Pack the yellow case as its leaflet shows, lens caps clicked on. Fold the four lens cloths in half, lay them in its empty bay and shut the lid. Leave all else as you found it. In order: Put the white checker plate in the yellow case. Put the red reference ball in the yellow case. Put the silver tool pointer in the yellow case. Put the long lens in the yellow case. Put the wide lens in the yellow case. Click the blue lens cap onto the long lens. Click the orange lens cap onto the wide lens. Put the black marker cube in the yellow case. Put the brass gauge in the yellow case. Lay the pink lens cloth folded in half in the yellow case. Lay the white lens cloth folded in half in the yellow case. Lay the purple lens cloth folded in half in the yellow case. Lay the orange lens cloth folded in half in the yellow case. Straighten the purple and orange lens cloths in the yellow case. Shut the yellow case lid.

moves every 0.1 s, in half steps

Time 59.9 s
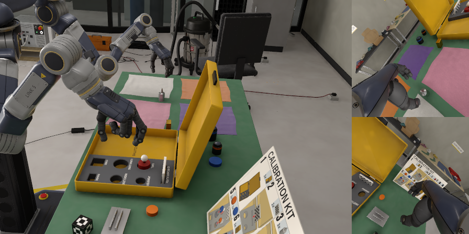C530 R471617422500600500600500495062t515508625i523585625m506585625r490540566l478539560e396625430 L488656620500600500416500554062t515492624i524415625m506414625r490460566l478461560e432639581

R497522503e506528497 L499524501e507530501
hold
hold
hold
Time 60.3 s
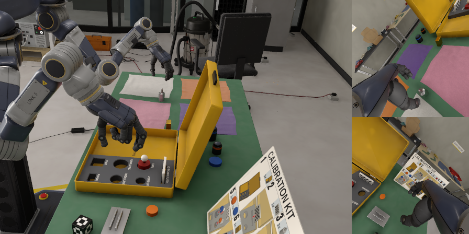C530 R471621422500600500600500495062t515508625i523585625m506585625r490540566l478539560e396628429 L489660620500600500416500554062t515492624i524415625m506414625r490460566l478461560e432643581

hold
hold
R499500501 L499506501m500501500
L500514503t500499500i500501500m501500500
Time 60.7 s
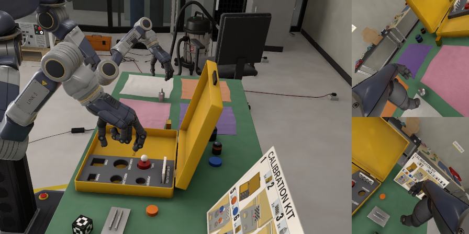C530 R471621422500600500600500495062t515508625i523585625m506585625r490540566l478539560e396628429 L489661620500600500416500554062t515492624i524415625m506414625r490460566l478461560e432643581

L500526506t500495500i500504501m500502500
L502536507t500497500m500503500
L502546507500502500500t500496500
L503552506t500490499i500505499m500505499r500499498l501500497
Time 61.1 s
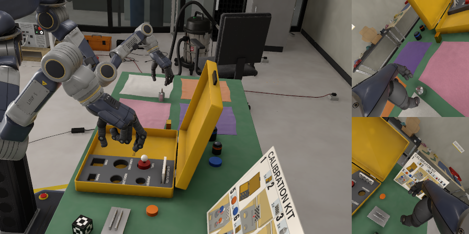C530 R471621422500600500600500495062t515508625i523585625m506585625r490540566l478539560e396628429 L489667621500600500416500554056t515488624i524418626m506416625r490460566l478461560e430646582

L500554506t500499500i500501500m500501500r499500500l501500500
L500552503t500495500i500504500m500504500r499500500l500500499
L499548501t500501500i500501500r500500502l500500501e486512495
L497542500t500497500i500502500m500502500r500500501
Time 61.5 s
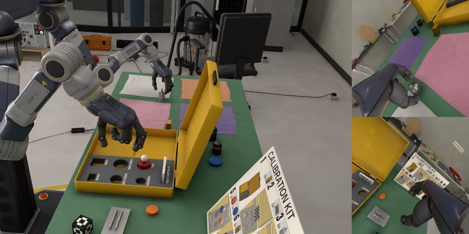C530 R471621422500600500600500495062t515508625i523585625m506585625r490540566l478539560e396628429 L490680622500600500416500555046t515483624i524422626m506421625r490460565l479461559e426650582

L497528500t500501500m500502500
L497516503
L499508501
hold
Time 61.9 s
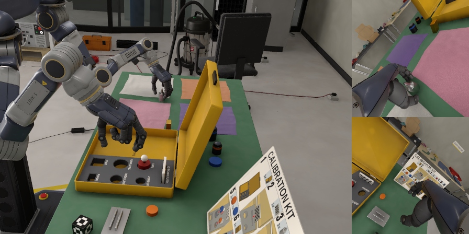C530 R471621422500600500600500495062t515508625i523585625m506585625r490540566l478539560e396628429 L490685621500600500416500555045t515483624i524423626m506423625r490460566l479461559e424651582

hold
Lt500496500i500505500m500504500
Lm500505500
Lt500496500i500506500m500505500
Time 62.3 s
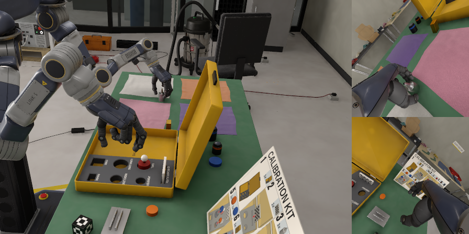C530 R471621422500600500600500495062t515508625i523585625m506585625r490540566l478539560e396628429 L490685621500600500416500555039t515481624i524427626m506426625r490460566l479461559e424651582

Lt500496500i500506500m500505500
Lt500496500i500506500m500505500
Lt500496500i500506500m501500500
Lt500496500i500506500m500499500
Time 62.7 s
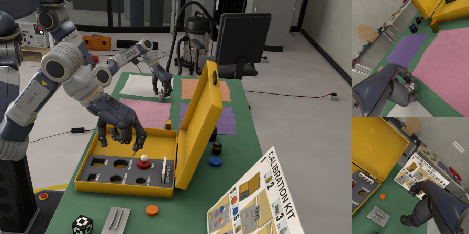C530 R471621422500600500600500495062t515508625i523585625m506585625r490540566l478539560e396628429 L490685621500600500416500555030t515476624i524433626m506430625r490460566l479461559e424651582

Lt500496500i500501500
Lt500496500
Lt500496500
Lt500496500
Lt499500500i500503499m500501500
